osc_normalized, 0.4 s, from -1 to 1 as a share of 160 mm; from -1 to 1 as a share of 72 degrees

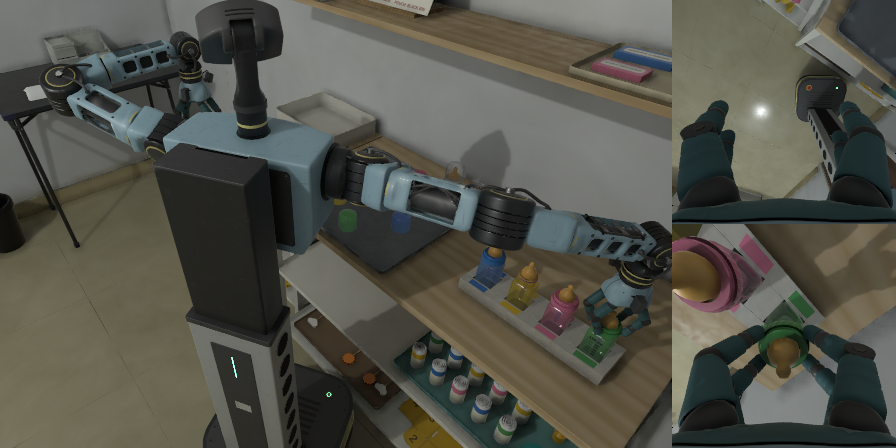R 106 -774 124, 0 0 -100, 27 -96 0, 38, tips 19 -27 130, 19 27 131, -19 27 131, -19 -28 131. L 329 341 289, 0 0 -100, 0 -100 0, 112, tips 19 66 131, 19 -66 131, -19 -66 131, -19 66 131. Base. Camera -681 -446 893, 73 27 -62, 34 -94 0

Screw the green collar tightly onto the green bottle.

[-0.002, 0.002, -0.005, -0.001, 0.002, -0.628, 0.58, 0.000, 0.000, 0.000, 0.000, 0.000, 0.000, 0.000, 0.000, 0.000, 0.000, 0.000, 0.000, 0.000, 0.000, 0.000, 0.000, 0.000, 0.000, -1.00, 0.000, 0.000, 0.000, 0.000, 0.000, 0.000, 0.000, 0.000, 0.000, 0.000, 0.000, 0.000, 0.000, 0.000, 0.000]
